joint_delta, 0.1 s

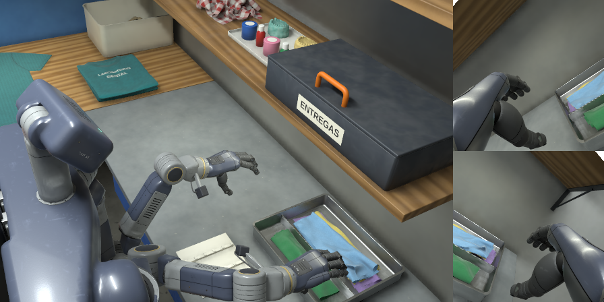R joints -59 56 82 123 -4 -72 -56, 539 -198 219, 56 3 -83, 83 5 56, 80, tips 15 -1 125, 21 94 125, 4 94 125, -12 94 122, -27 95 107. L joints -36 21 34 124 -8 -70 -7, 531 168 219, 56 0 -83, -83 0 -56, 80, tips 15 1 124, 21 -94 125, 4 -94 125, -12 -94 122, -27 -94 107. Torso joints 549. Base. Camera -3 -712 1126, 38 69 -62, 89 -45 4

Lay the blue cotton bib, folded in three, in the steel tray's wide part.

R509488513540519468498499t500500500i500500500m500500500r500500500l499500501 L512475510538522486493499t500500500i500500500m500500500r500501500l500498499 B500500500
